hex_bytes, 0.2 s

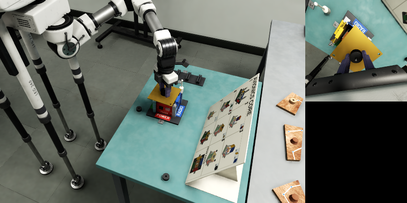R 48 738 756, 0 100 0, 51 0 -86, 35. Base. Camera 884, 0 73 69, 100 1 0

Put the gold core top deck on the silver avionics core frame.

91777881A800812760FFF800800800
